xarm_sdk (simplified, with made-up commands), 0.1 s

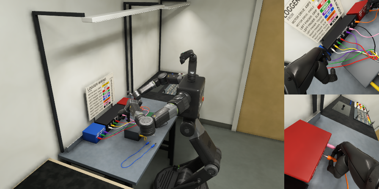R 581 -233 849, 30 10 -95, -6 -99 -12, 2, tips 18 34 106, 19 57 108, 6 46 62, -10 43 55, -23 42 50. L 445 244 999, 0 0 -100, -94 35 0, 17, tips 16 -25 106, 17 -69 107, 6 -44 75, -10 -40 66, -22 -39 60. Base. Camera -269 1595 1947, 35 -83 -43, -92 -38 -1
right.set_servo_cartesian([580.9, -233.5, 848.5, -172.8, -17.0, -5.5])
right.set_gripper_position(17)
right.move_thumb(17.8, 34.4, 105.9)
right.move_index(18.7, 57.0, 107.9)
right.move_middle(6.4, 45.7, 62.1)
right.move_ring(-10.1, 43.5, 55.0)
right.move_little(-22.6, 41.8, 50.2)
left.set_servo_cartesian([445.0, 243.6, 998.6, -180.0, 0.0, -110.4])
left.set_gripper_position(150)
left.move_thumb(16.5, -24.5, 106.2)
left.move_index(17.0, -69.0, 107.5)
left.move_middle(6.0, -43.9, 74.6)
left.move_ring(-9.7, -40.5, 66.4)
left.move_little(-21.5, -39.2, 60.0)
base.move(0.0, 0.0, 0.0)

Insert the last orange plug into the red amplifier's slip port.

right.set_servo_cartesian([591.7, -233.8, 849.6, -172.8, -17.1, -5.4])
right.set_gripper_position(5)
right.move_thumb(19.1, 45.1, 100.6)
right.move_index(20.5, 46.8, 102.3)
right.move_middle(6.4, 45.7, 62.2)
right.move_ring(-10.3, 42.9, 55.4)
right.move_little(-22.2, 41.7, 50.2)
left.set_servo_cartesian([445.1, 243.5, 998.5, -180.0, 0.0, -110.4])
left.set_gripper_position(147)
left.move_thumb(16.9, -25.3, 105.8)
left.move_index(17.1, -68.3, 107.5)
left.move_middle(6.0, -43.4, 74.4)
left.move_ring(-9.8, -40.1, 66.1)
left.move_little(-21.2, -39.2, 60.3)
